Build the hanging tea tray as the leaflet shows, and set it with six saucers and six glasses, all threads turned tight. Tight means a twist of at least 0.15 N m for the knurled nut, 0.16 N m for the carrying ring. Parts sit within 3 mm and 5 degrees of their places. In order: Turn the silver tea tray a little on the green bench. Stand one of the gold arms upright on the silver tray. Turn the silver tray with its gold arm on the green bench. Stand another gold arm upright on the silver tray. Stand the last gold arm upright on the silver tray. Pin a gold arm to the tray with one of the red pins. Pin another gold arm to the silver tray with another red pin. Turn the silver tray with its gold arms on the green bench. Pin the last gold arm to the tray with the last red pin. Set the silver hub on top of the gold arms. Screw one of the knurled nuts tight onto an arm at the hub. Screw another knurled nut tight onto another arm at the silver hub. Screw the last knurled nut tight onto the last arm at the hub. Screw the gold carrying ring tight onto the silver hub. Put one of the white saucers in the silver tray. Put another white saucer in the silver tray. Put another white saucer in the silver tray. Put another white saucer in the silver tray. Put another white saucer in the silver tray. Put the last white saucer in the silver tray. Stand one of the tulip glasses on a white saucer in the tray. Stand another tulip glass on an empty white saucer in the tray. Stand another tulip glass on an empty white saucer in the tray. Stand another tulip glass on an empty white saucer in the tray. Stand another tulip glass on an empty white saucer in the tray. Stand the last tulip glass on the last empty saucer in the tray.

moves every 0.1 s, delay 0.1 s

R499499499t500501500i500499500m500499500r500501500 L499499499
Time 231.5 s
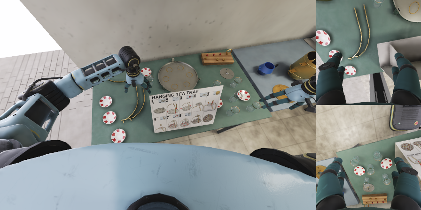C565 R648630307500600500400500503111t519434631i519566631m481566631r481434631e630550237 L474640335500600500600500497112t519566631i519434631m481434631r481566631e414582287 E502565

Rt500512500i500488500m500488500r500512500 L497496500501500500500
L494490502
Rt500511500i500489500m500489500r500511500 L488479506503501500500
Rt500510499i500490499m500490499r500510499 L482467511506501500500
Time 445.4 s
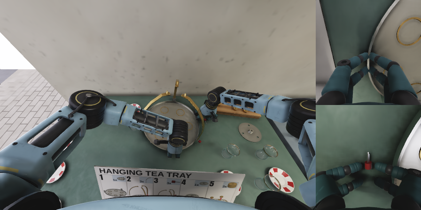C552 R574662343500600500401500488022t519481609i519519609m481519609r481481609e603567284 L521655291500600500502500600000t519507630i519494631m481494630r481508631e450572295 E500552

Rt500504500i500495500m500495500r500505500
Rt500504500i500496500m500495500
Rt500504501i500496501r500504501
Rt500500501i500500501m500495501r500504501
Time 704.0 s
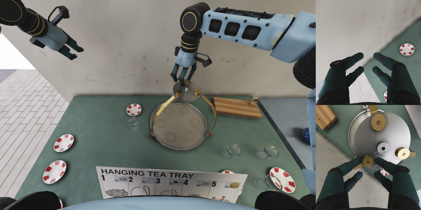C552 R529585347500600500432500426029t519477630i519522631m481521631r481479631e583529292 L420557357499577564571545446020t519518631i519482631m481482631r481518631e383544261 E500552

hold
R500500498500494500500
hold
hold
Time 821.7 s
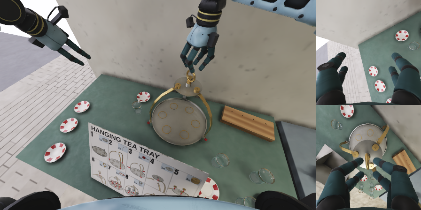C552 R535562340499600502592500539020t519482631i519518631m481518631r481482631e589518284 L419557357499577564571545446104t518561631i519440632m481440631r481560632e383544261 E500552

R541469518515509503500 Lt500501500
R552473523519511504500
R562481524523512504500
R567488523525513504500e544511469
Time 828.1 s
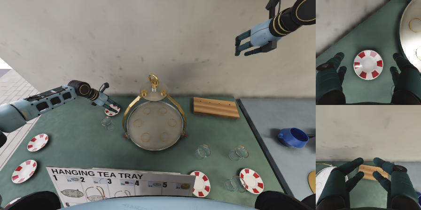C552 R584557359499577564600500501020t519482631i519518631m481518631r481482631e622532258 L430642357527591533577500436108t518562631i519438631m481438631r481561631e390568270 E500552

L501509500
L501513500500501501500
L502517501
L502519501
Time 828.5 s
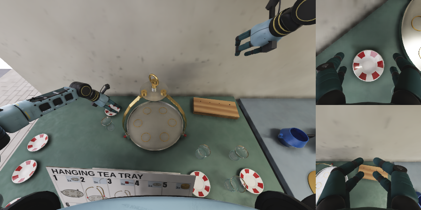C552 R584557359499577564600500501020t519482631i519518631m481518631r481482631e622532258 L430646357527591532577500436108t518562631i519438631m481438631r481561631e391569271 E500552

L502518501
L502516501e508505507
L501512501
L501508500
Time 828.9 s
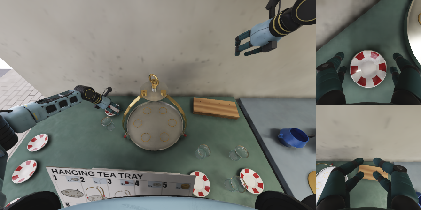C552 R584557359499577564600500501020t519482631i519518631m481518631r481482631e622532258 L431652358527591532576500435108t518562631i519438631m481438631r481561631e393571273 E500552

hold
L500502499
hold
hold
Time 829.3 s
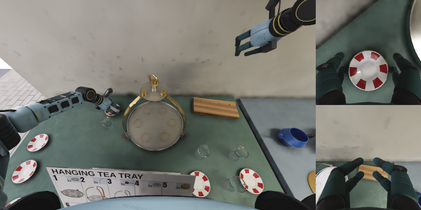C552 R584557359499577564600500501020t519482631i519518631m481518631r481482631e622532258 L431653358527591532576500435108t518562631i519438631m481438631r481561631e394572274 E500552

hold
Lm500504500r500497500
Lm500513503r500488502
Lm500516503r500484503
Lm500516503r500484503
Lm500517502r500483502
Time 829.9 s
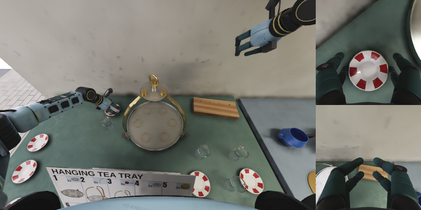C552 R584557359499577564600500501020t519482631i519518631m481518631r481482631e622532258 L431654358527591532576500436108t518562631i519438631m481446633r481555633e394572274 E500552

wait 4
L500496499
L500492499
L500485499500499499500
L500479499
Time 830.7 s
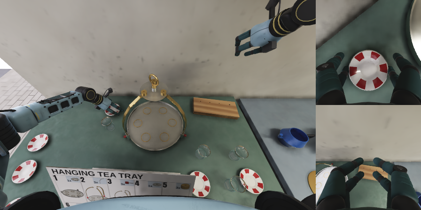C552 R584557359499577564600500501020t519482631i519518631m481518631r481482631e622532258 L431653358527591532576500436108t518562631i519438631m481447633r481554633e394571273 E500552

L500472499
L501468499
L500467499
L500471499
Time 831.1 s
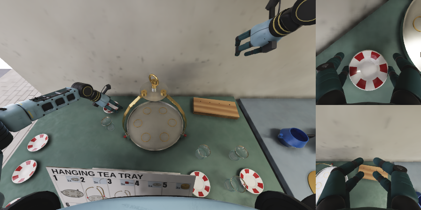C552 R584557359499577564600500501020t519482631i519518631m481518631r481482631e622532258 L431645358527591533577500436108t518562631i519438631m481447633r481554633e392568272 E500552

L500477499
L501484499
L500490499
hold
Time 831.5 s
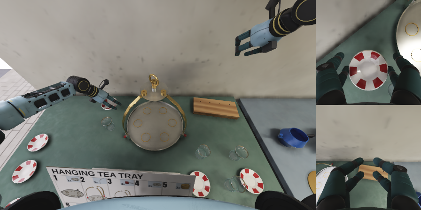C552 R584557359499577564600500501020t519482631i519518631m481518631r481482631e622532258 L431637358527591533577500436108t518562631i519438631m481447633r481554633e390566271 E500552

hold
L500499499
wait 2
B499501496
B497503484
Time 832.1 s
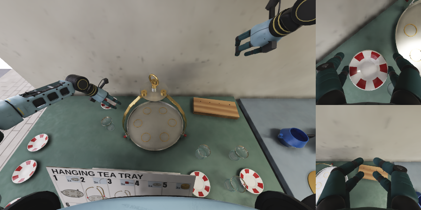C552 R584557359499577564600500501020t519482631i519518631m481518631r481482631e622532258 L431636358527591532577500436108t518562631i519438631m481447633r481554633e390565271 E500552

B493505467
B489508451
B487510439
B486511433
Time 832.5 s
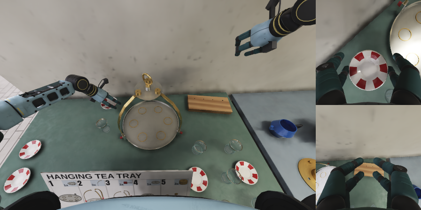C552 R584557358499577564600500501020t519482631i519518631m481518631r481482631e622532254 L431636358527591532577499436108t518562631i519438631m481447633r481554633e391565271 E500552

B486512432
B487511436
B489509445
B491507459
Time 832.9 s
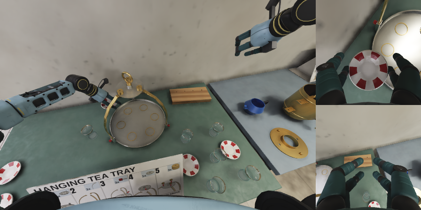C552 R584557359499577564600500501020t519482631i519518631m481518631r481482631e621532258 L431636358527591532577500436108t518562631i519438631m481447633r481554633e390565271 E500552

B494504476
hold
hold
hold
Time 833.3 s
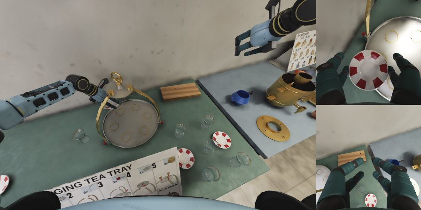C552 R584557359499577564600500502020t519482631i519518631m481518631r481482631e622532259 L431636358527591532577500436108t518562631i519438631m481447633r481554633e390565271 E500552

hold
hold
L498497497500504500500
L495495497500508500500
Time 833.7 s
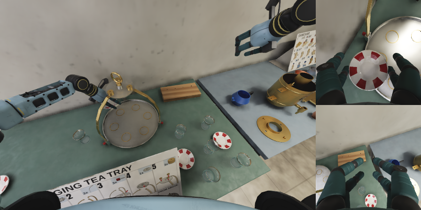C552 R584557358499577564600500501020t519482631i519518631m481518631r481482631e622532258 L431636358527591532577500436108t518562631i519438631m481447633r481554633e390565270 E500552

L490493496500517500500
L486491494500525500500
L484490492501534500500
L483491492501541500500
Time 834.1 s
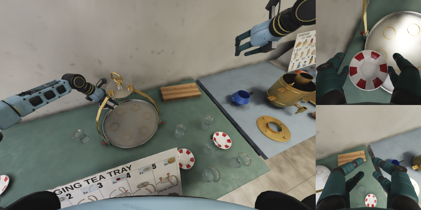C552 R584557359499577564600500501020t519482631i519518631m481518631r481482631e622532258 L428634357532591528566500425108t518562631i519438631m481447633r481554633e389565270 E500552

L486497493501545500500
L491504494500545500500
L501511494500539500500
L510515495500531500500
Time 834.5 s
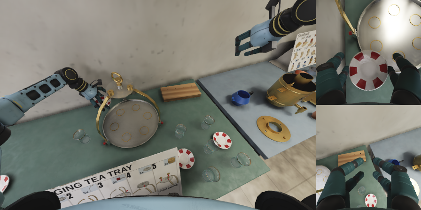C552 R584557359499577564600500501020t519482631i519518631m481518631r481482631e622532258 L424633355541591511525501403108t518562631i519438631m481447633r481554633e393567274 E500552

L521517495500520501500
L528517495500512501500e515506512
L534516495e511504507
L536514495
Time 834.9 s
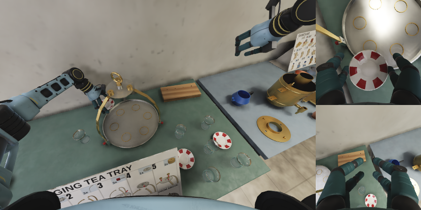C552 R584557358499577564600500501020t519482631i519518631m481518631r481482631e622532258 L427638353542591500498500400108t518562631i519438631m481447633r481554633e399570279 E500552

L535512495
L531511496
L524509496
L517506497
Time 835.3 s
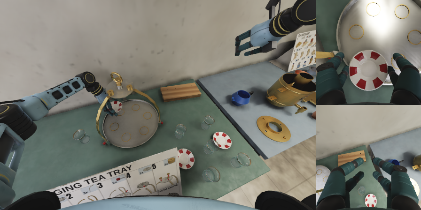C552 R584557358499577564600500501020t519482631i519518631m481518631r481482631e622532258 L439643352542591498495500400108t518562631i519438631m481447633r481554633e401571281 E500552

hold
hold
hold
hold
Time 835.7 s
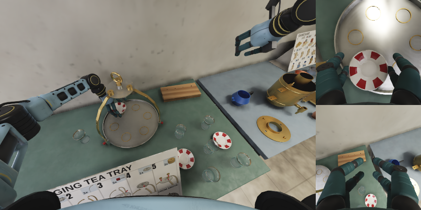C552 R584557358499577564600500501020t519482631i519518631m481518631r481482631e622532258 L444645351542591498495500400108t518562631i519438631m481447633r481554633e402572281 E500552

L500499499
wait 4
L500502499
L500506499
L500511499
L500514499
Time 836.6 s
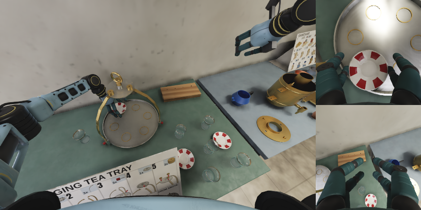C552 R584557358499577564600500501020t519482631i519518631m481518631r481482631e622532258 L444646352542591498495500400108t518562631i519438631m481447633r481554633e403573281 E500552

L501514498
L500512498501500500500
L500507499
hold
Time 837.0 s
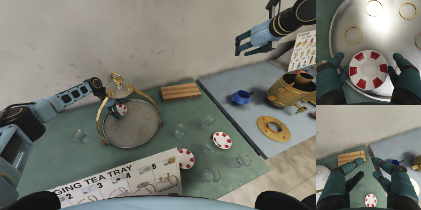C552 R584557358499577564600500501020t519482631i519518631m481518631r481482631e622532258 L444650351542591498495500400108t518562631i519438631m481447633r481554633e404575282 E500552

hold
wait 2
L500501499
L500502499
L500503499
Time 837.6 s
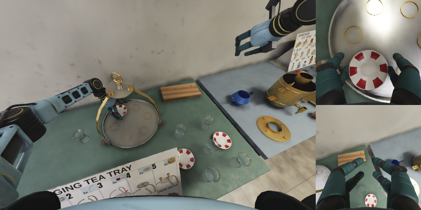C552 R584557358499577564600500501020t519482631i519518631m481518631r481482631e622532258 L444651352542591499495501400108t518562631i519438631m481447633r481554633e405575282 E500552

L500503498499500500500
hold
hold
L500500499
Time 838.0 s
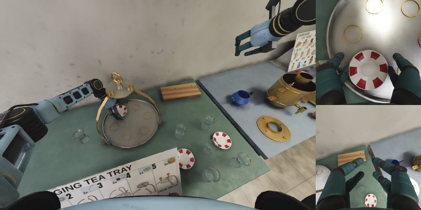C552 R584557358499577564600500501020t519482631i519518631m481518631r481482631e622532258 L444652351542591498495500400108t518562631i519438631m481447633r481554633e405576282 E500552

hold
hold
Lm500495500r500505500
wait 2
Lm500496499r500505499
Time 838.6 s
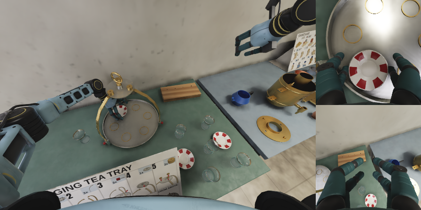C552 R584557359499577564600500501020t519482631i519518631m481518631r481482631e621532258 L444653351542591498495500400108t518562631i519438631m481443633r481557633e406576282 E500552

Lm500498499r500502499
Lr500500499
Lm500500499r500499499
hold
Lm500500499
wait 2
R500497496500496499500t500488500i500512500m500512500r500488500 L500496499
R500493493500491499500t500476500i500524500m500524500r500476500 L499492499
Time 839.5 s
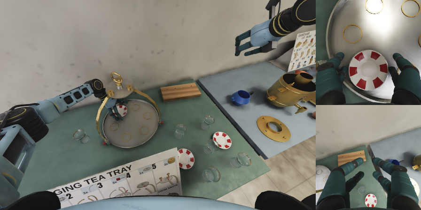C552 R584557358499577564600500501020t519482631i519518631m481518631r481482631e622532258 L444653351542591498495500400108t518562631i519438631m481441631r481559632e406576282 E500552

R501489487500482498500t500466500i500534500m500535500r500466500 L498486499
R503486481500474497500t500467500i500535500m500536500r500465500 L497481499
R504485475499465495500t500477499m500525499r500475499 L494477499
R504486471499459495500 L488476500
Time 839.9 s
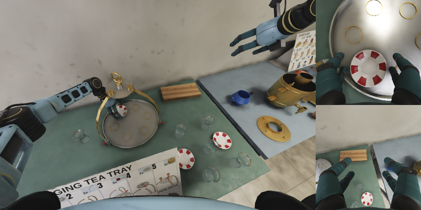C552 R584555356493577563599498513071t519455632i519543632m481543632r481458632e623534255 L444650351542591498495500400108t518562631i519438631m481441631r481559632e404575281 E500552

R504491469499455494500 L481478501
R504497469499453494500t500499500 L475482502
R503504469499452494500 L470484502e495491500
R503511469498451494500 L468485503e496491500
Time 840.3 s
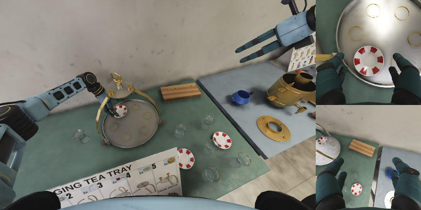C552 R585552346468579552579492560107t519438631i519562631m481561631r481439631e626538250 L439642352542591498495500400108t518562631i519438631m481441631r481559632e401572280 E500552

R503518469498451494500 L468482502500498501500e493489497
R503526468498451494500 L470478502501496502500
R502534468498452494500 L475466502501490504500
R502542468498452494500e499503505 L480455502502484507500
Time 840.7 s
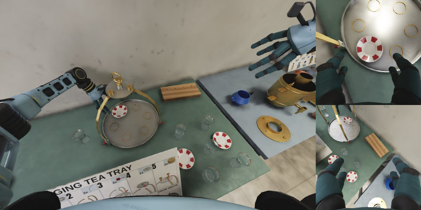C552 R586557336452583529536489593108t519438631i519562631m481562631r481438631e627540250 L429637353541591499497500400108t518562631i519438631m481441631r481559632e398568279 E500552

R502550469498452494500 L486441502503476509500
R502557469498452494500 L491432501505469510500
R501564469498453494500 L495426501507462509500
R501568470498455494500 L496424501508458507500
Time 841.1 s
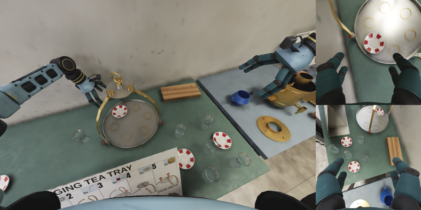C552 R587572325449586501483489598108t519438631i519562631m481562631r481438631e627542251 L423620354532594510520504402108t518562631i519438631m481441631r481559632e391561273 E500552

R501571471498457494500 L496425501510456503500e485475482
R501574473499459494500 L496427501511455500500e489477484
R500575474499461495500 L497429500513455496500e492478487
R500576475499464495500e495509515 L497431501514455492500
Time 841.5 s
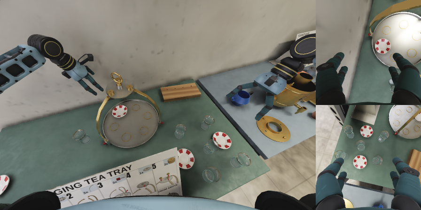C552 R587595316461589476438493578108t519438631i519562631m481562631r481438631e626546254 L421596356516593532562516423108t518562631i519438631m481441631r481559632e385552267 E500552

R500574477499467495500e494507516 L496433501515456488500
R500572479500471496500 L496436501515458485500
R499567482500476497500 L496442500514463483500
R499561485500482497500 L497449500513468483500
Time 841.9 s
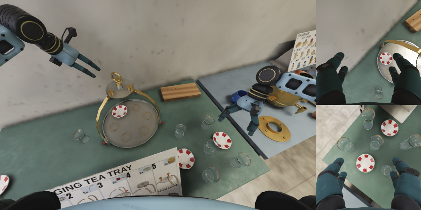C552 R588620308477590463413498548108t519438631i519562631m481562631r481438631e624548259 L420574357504586552592517466108t518562631i519438631m481441631r481559632e383547263 E500552

R499550489501489498500 L498460500511476486500
R499539492501494499500 L498472500508483490500
R499527494 L499483500505490494500
R500518496
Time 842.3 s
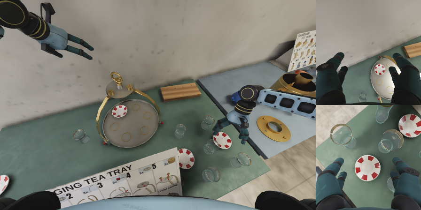C552 R588638304486590459406500533108t519438631i519562631m481562631r481438631e622552264 L419559357500578563600503497108t518562631i519438631m481441631r481559632e383544261 E500552

L500497499
hold
hold
hold
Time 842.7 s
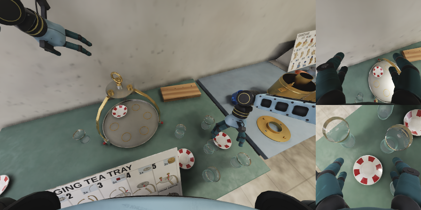C552 R588642304486590460405500533108t519438631i519562631m481562631r481438631e622554265 L419557358499576564600500501108t518562631i519438631m481441631r481559632e383544261 E500552

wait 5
R500502499
R500505499
R500510498
R500514498
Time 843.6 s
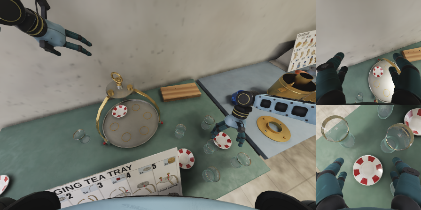C552 R588643304486590460405500533108t519438631i519562631m481562631r481438631e622554265 L419557357499576564600501501108t518562631i519438631m481441631r481559632e383544261 E500552

R501517497
R501520497500500499500
R500519497
R499517497
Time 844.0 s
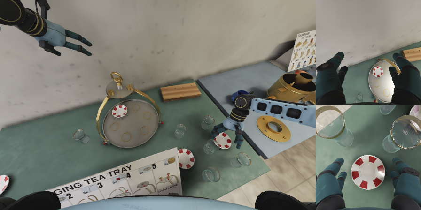C552 R588649303486590459405500533108t519438631i519562631m481562631r481438631e621556266 L419557357499576564600501501108t518562631i519438631m481441631r481559632e383544261 E500552

R499513498501500500500
R500509497
hold
hold
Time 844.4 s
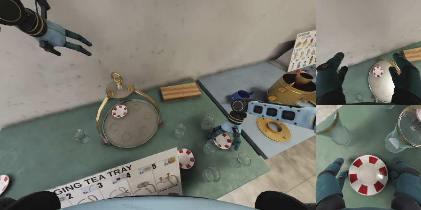C552 R588653302486591460405500533108t519438631i519562631m481562631r481438631e620558268 L419557357499576564600501501108t518562631i519438631m481441631r481559632e383544261 E500552

R500500499
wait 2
Rm500493501r500508501
Rm500484503r500516503
Rm500484503r500516503
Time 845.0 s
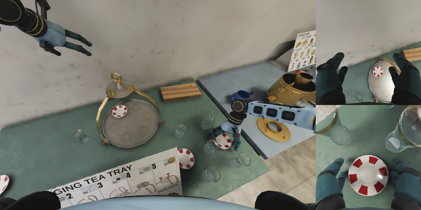C552 R588654302486591460405500533108t519438631i519562631m481559632r481441631e620558268 L419557357499576564600501501108t518562631i519438631m481441631r481559632e383544261 E500552

Rm500484502r500516502
Rm500483502r500516502
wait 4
R500497499
R500493499
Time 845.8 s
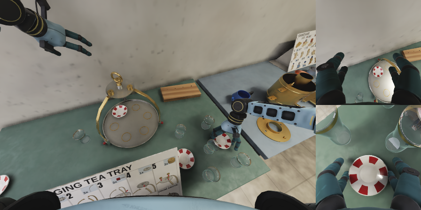C552 R588654302486591460405500533108t519438631i519562631m481553633r481447633e620558268 L419557357499576564600501501108t518562631i519438631m481441631r481559632e383544261 E500552

R500486499
R500479499
R499472498
R499467498
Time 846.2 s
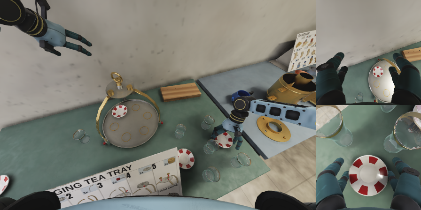C552 R588650302486591460405500533108t519438631i519562631m481553633r481447633e621557266 L419557357499576564600501501108t518562631i519438631m481441631r481559632e383544261 E500552

R500462499
R500457499
R500448499
R500440499
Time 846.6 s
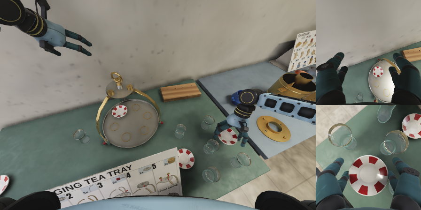C552 R588637302486591461405500533108t519438631i519562631m481553633r481447633e623554261 L419557357499576564600501501108t518562631i519438631m481441631r481559632e383544261 E500552

R500431499
R500427499
R500429499e502485492
R500436498
